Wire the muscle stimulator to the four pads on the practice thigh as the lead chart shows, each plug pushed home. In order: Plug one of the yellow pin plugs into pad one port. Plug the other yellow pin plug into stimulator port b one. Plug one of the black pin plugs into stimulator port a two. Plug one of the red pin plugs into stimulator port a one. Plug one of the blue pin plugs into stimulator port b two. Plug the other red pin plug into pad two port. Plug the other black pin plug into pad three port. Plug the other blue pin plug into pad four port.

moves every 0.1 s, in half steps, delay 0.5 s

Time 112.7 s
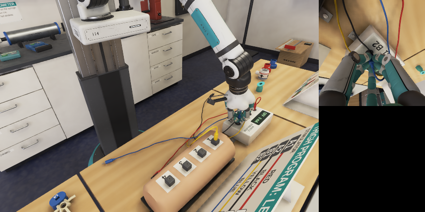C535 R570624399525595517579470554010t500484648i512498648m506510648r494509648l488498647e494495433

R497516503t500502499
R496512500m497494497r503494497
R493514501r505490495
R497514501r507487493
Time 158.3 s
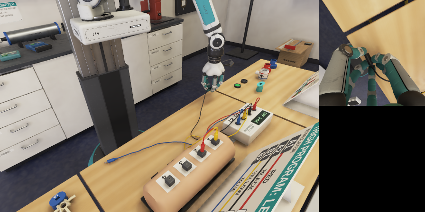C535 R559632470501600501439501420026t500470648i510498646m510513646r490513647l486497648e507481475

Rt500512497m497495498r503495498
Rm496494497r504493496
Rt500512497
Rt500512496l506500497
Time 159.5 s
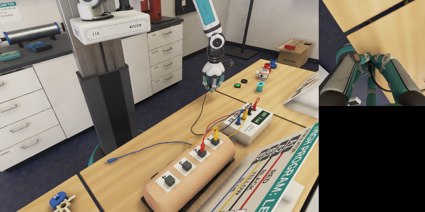C535 R559632470501600501439501420010t500485649i509498645m506510648r493509648l485498649e507481475

R485430469500494496500
R477420448497490492500
R473418429494486489500
R468420415492482488500
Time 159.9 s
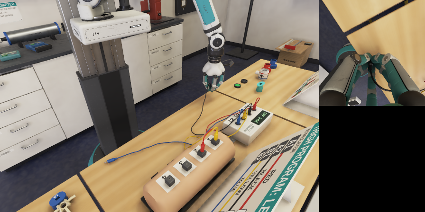C535 R559628469502600501440502420010t500485649i509498645m506510648r493509648l485498649e506479475

R463430407491480490500
R459440401489476491500
R459452396486472492500
R457462391485468493500
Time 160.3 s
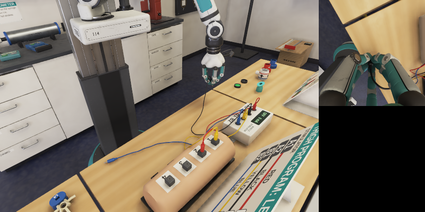C535 R555613459508600499446503416010t500485649i509498645m506510648r493509648l485498649e497464470

R456472388484464497500
R457478386480460500500
R457486386480458504500
R457492386482456507500
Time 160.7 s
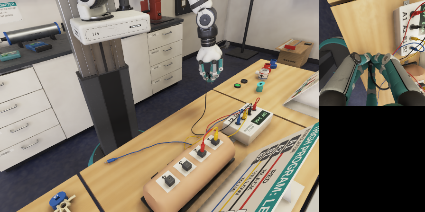C535 R547600436516598494462500407010t500485649i509498645m506510648r493509648l485498649e485453461

R457498386481454509500
R457498386481454509500
R455498386482456512500
R455498386482458512500
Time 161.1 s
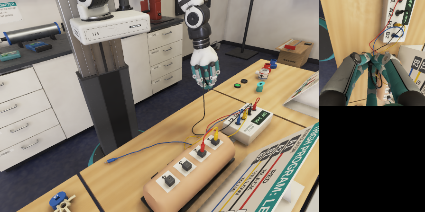C535 R538595411520597487491488401010t500485649i509498645m506510648r493509648l485498649e477451451

R457498385484460512500
R457498385485462513500
R457500386487466514500
R458502389489472515500
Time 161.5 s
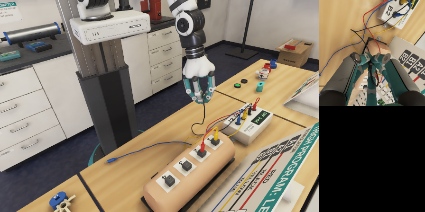C535 R529595385518596480527476407010t500485649i509498645m506510648r493509648l485498649e472454440

R463510402490476513500
R468518420491478511500
R478528446494486508500
R487532470497494503500
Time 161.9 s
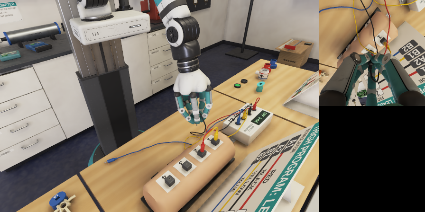C535 R518596356515596475557471423010t500485649i509498645m506510648r493509648l485498649e468460429

R494522489497498501500
hold
hold
hold
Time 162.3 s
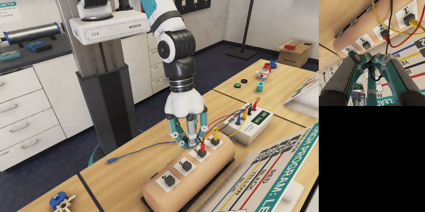C535 R513600341511596473569473433010t500485649i509498645m506510648r493509648l485498649e466469421

hold
R497508501
R499516502502500501500
R499516502
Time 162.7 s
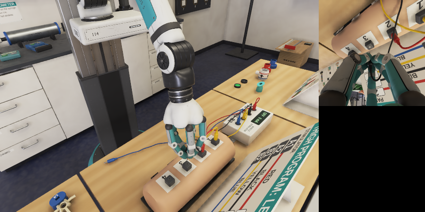C535 R512603340511595472570472434010t500485649i509498645m506510648r493509648l485498649e466472419

R499512502
R497508501
R497506501
R497506501
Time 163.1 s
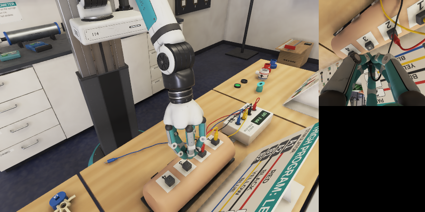C535 R512606340511596473570473434010t500485649i509498645m506510648r493509648l485498649e467473418

R497506501
R497504501
R497504501
R497506501
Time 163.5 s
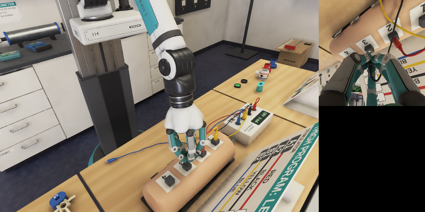C535 R512608340511596473570473434010t500485649i509498645m506510648r493509648l485498649e467475418

hold
R497504501
hold
hold
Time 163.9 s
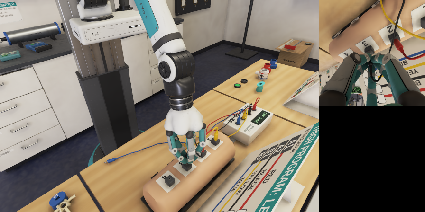C535 R512609340511596473570473434009t500485649i509498645m506510648r493509648l485498649e468476417

R497506501
R497508501
R497510503
R495506502
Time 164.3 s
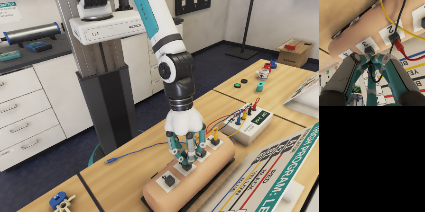C535 R512609340511596473570473434009t500485649i509498645m506510648r493510648l485498649e468476417

R495506502
R496508498
R498508499
R500508500
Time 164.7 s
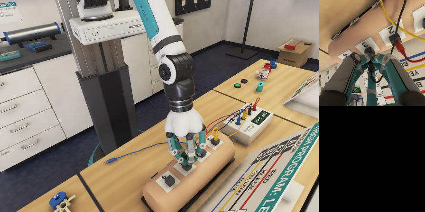C535 R512610340511596473570473434009t500486649i509498645m506510648r493510649l485498649e468477417

R499506502
hold
R497504501
hold
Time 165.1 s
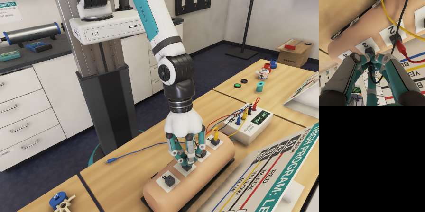C535 R512611340511596473570473434009t500486648i509498645m506510648r492510649l485498649e468477417

R497504501500500500500
hold
Rt500495499i508497500m506506500r495506500l495498500
Rt500489498l492497500
Rt500489498i508498500m506506500r495507500
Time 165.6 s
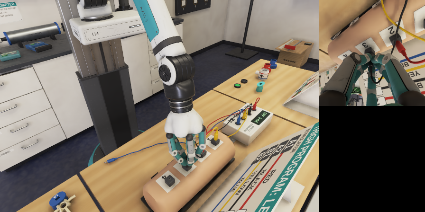C535 R512611340510596473570473434009t500486648i509498645m506510648r492510649l485498649e468477417

Rt500488498i508498499m504505499r496506500
Rt500496500i507497501r498503499l499498499
Rt500501501i505498502m502503500
Rt500504501
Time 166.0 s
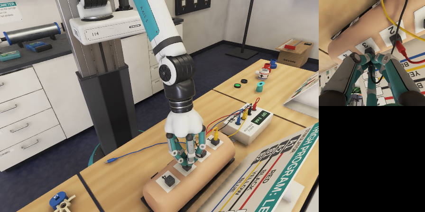C535 R512611340510596473570474434013t500485647i511497645m507511647r491511648l484498648e468478417

Rt500504500i500500501l500499499
Rr500501499
Ri499500500
Rt500501500
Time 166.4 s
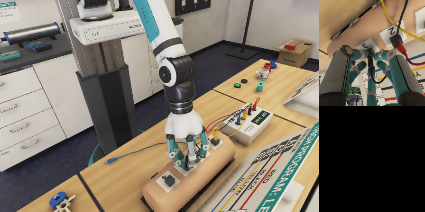C535 R512611340510596473570473434030t500473646i521493645m512517646r487517648l478495648e468477417

hold
hold
R496488500510500502500
R491478500519500502500
R492474499522500499500
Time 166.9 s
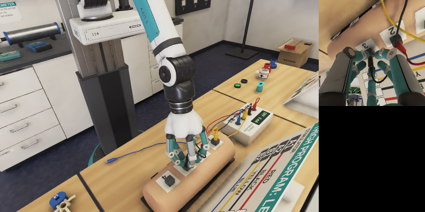C535 R512611340510596473570473434029t500478646i521493646m513518647r487518646l479494647e468477417

R492476499522500499500
R494486499515500500500
hold
hold
hold
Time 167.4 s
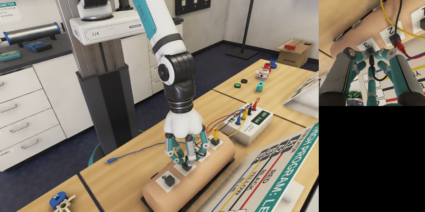C535 R511607340510599486570483431029t500478646i521493646m513518647r487518646l478494647e466478415

hold
Rt500512501i492502500m495493500r505493500l508502500
hold
Rt500514499i492503500m495493500r505493500l508502500
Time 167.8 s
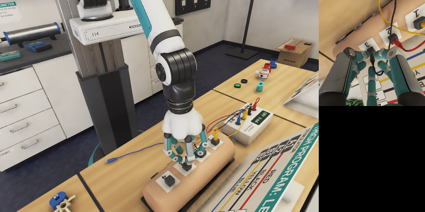C535 R511606340510599490570486430029t500478646i521493646m513518647r487518646l478494647e466479414

Rt500508498i492503499m495493499r505493499l508502499
Ri492503499m495493498r505493499l509503498
Ri493502499m495493498
Rm493491496r506492497
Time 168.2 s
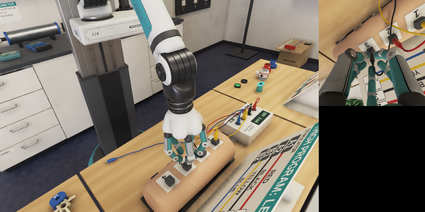C535 R511607340510599490570486430017t500486648i517494647m510514647r489515647l483495647e466479414

R497498501m493490496r507491496
Rm492489493r508490494
Rm490486490r510488492
Rm490488491r511487490
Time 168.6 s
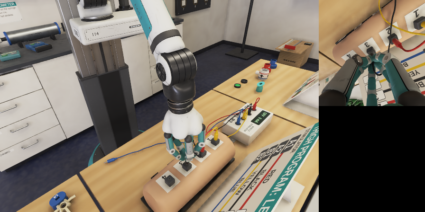C535 R511606340510599490570486430005t500491647i511497648m507509648r493509648l488496648e466479414

Rt500506496m491489491r511488490
R497500503
R497504503
R497506503
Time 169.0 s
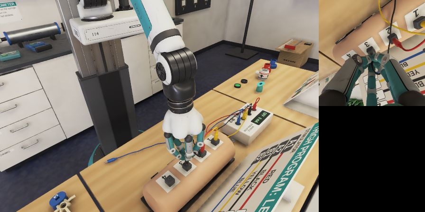C535 R511606340510599490570486430002t500490648i511495648m505506647r495507648l489495648e466479414

R497510503
R497514503t500508497m497498497r502498497
R497518503t500512495r502499497
R497522503t500515493m496498496
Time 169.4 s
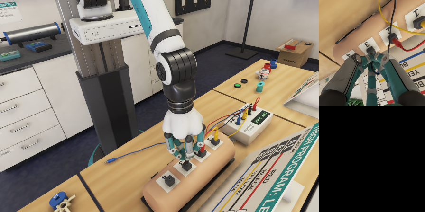C535 R511606340510599490570486430002t500489647i511495648m505506647r495506647l489495648e466479414

R497522503t500516491m494494494r504494495
R497518503t500515491m492490492r507489493
R495516502i494500497m492487492r507487493
R496516498
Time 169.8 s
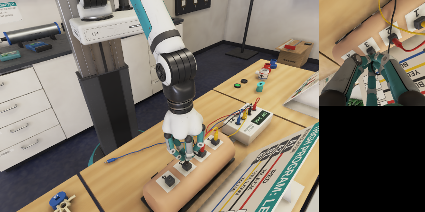C535 R511607340510599490570486430003t500492647i512496648m506508647r494508647l488496648e466480414

R498516499
R500516500
hold
R499514502
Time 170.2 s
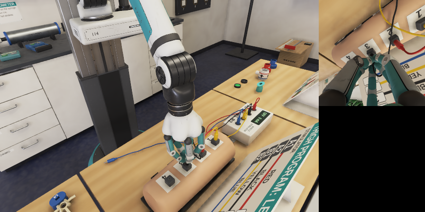C535 R511608340510599490570486430003t500494646i512498648m506510647r494510647l488498648e466481414

R497508503
R497504503
R497498501
R497494501
hold
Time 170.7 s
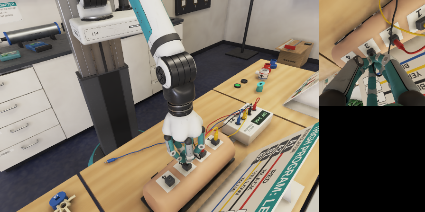C535 R511608340510599490570486430003t500494646i512498648m506510647r494510647l488498648e466481414

hold
Rt500490500i507496501m505507501r495507501l493496501
Rt500489500
Rt500489499i508496500l492496500
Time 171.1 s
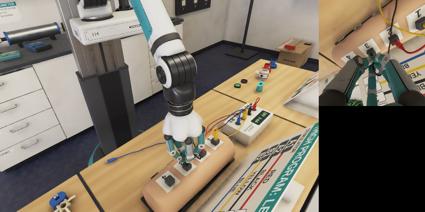C535 R511608340509599491570487430003t500494647i512498648m506510647r494509647l488498648e466480414

Rt500488499i508497500m505507500r495507500l492497500
Rt500486499i508497500m505506500r495507500l492497500
Rt500483501i507498499m505506499r495506499l494498499
Rt500486501i504499498m506507499r495506499
Rt500492501r496505499
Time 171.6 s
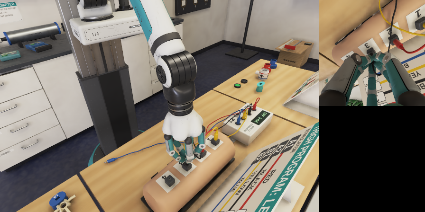C535 R511608340509599490570486430018t500484646i517495648m510515648r490515648l483494648e466480414

hold
hold
hold
R497476503
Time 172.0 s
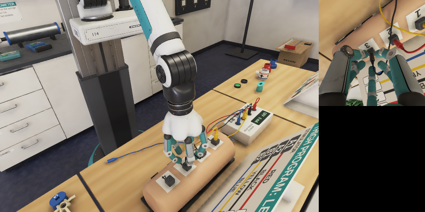C535 R511608340510599490570486430038t500469646i524492648m514520647r486521647l476492647e466480414

R493450506498498499500
R485428509498496499500
R476422514496492500500
R468442518489488500500
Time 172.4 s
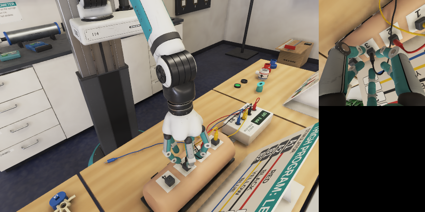C535 R511608340510599490570486430049t500464646i525492646m518525646r482525647l475492647e466480414

R456472524487482501500
R444504528484474502500
R436528531483468503500
R425546536487456510500
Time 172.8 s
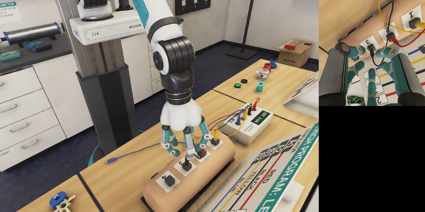C535 R508594341510599488572484433049t500464646i525492646m518525646r482525647l475492647e462468419

R414554540491446516500
R411558541497442521500
R411558541503438523500
R411556541508438521500
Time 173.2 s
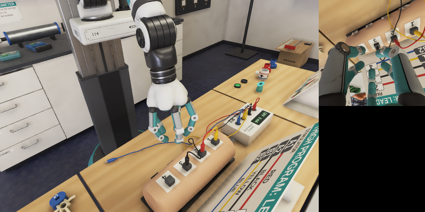C535 R497594347512597479584478450049t500464646i526492646m518525646r482525647l475492647e457459423

R411556543511442520500
R413556542514448517500
R417556539516456514500
R432558531513468510500
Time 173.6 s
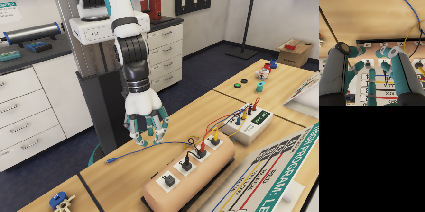C535 R478607356508598481599490492049t500464646i526492646m518525646r482525647l475492647e452460420

R450556524512478508500
R469550515507488503500
R485540509504494502500
R495522502
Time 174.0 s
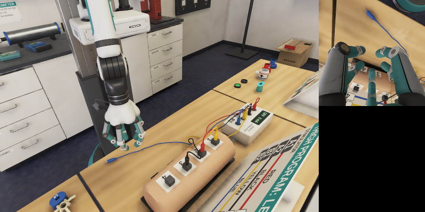C535 R461618365502600491596501528049t500464646i526492646m518525646r482525647l475492647e446466414

hold
R499498502
hold
hold
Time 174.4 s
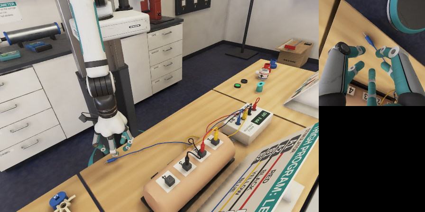C535 R452630369499600499591502542049t500464646i526492646m518525646r482525647l475492647e443474408

hold
hold
R501500503
hold
hold
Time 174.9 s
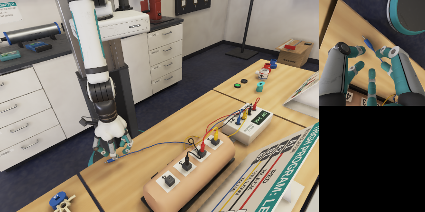C535 R451632369498600499590502543049t500464646i526492646m518525646r482525647l475492647e443475408

hold
R487508501501502498500
R474520499502502496500
R474528499502502496500
R480528500502502496500
R490526502499502497500
R498522504
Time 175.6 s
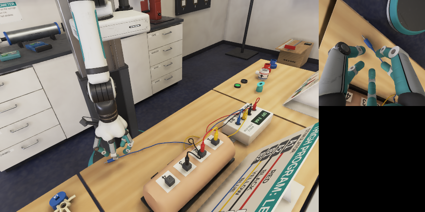C535 R451633369499600500591501542049t500464646i526492646m518525646r482525647l475492647e443476407

R502516501
R502512501
R501508503499500502500
R501504503498500505500
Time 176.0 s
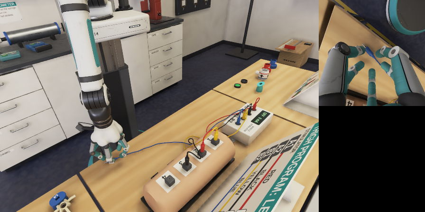C535 R447638369501600501591499541049t500464646i526492646m518525646r482525647l475492647e440481404

Rt500499501i500500501
hold
hold
R499502502500500500500i495501500m497496500r502496500l504502500
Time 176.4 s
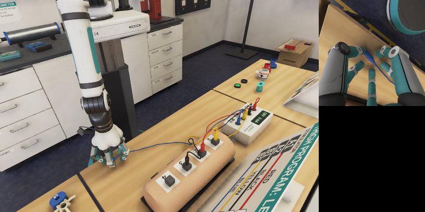C535 R447642369501600500591499541049t500464646i526492646m518525646r482525647l475492647e440483403

Rm497496501r502496501
Rt500501499r503496501l504501501
Rt500502498i496501500m497496500r503496500l505501500
Ri496502500m497495499r503496500
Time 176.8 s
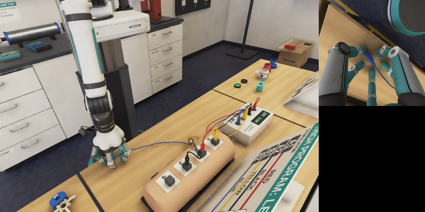C535 R447642369498600499591502540049t500463647i526492647m518525646r482525647l475492647e441484403

Rt500502498i496502500r503496500l504501500
Rt500501500i496502500m498497500r503497500l504502500
Rt500500501i495501500r504496500l504502500
Rt500498502i495501500r504495499l505502500
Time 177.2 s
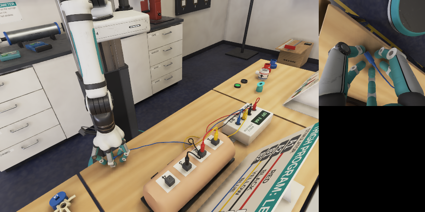C535 R447643369498600499591502541043t500463646i521493647m515521647r485521648l479493648e442484403

Ri495501499r504496498l506502499
Ri494502498r501498498l507502498
Ri493502498r499501499l508502497
Rr497503500l509502495
